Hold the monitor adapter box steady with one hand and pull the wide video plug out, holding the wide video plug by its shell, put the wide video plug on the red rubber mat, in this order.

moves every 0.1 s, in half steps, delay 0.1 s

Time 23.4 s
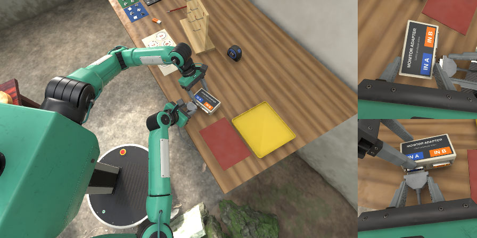C568 R495683337554563556572500430042e467653212 L510680351538585462429500429069e409667402

hold
hold
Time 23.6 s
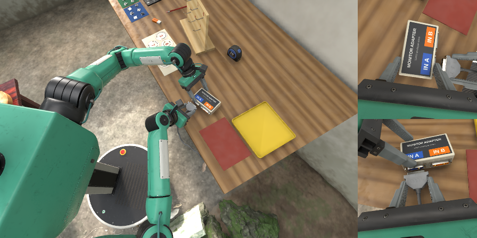C568 R495683337554563556572500430042e467653212 L510680351538585462429500429069e409667402

R499498498
hold
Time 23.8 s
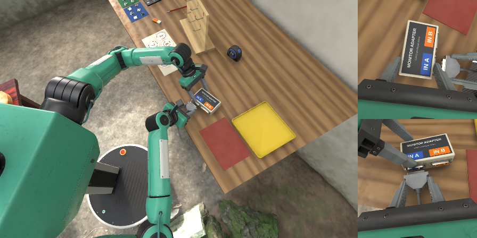C568 R495683337554563556572500430042e467653212 L510680351538585462429500429069e409667402

hold
hold
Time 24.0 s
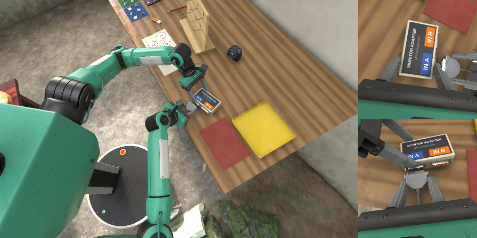C568 R495683337554563556572500430042e467653212 L510680351538585462429500429069e409667402

hold
hold
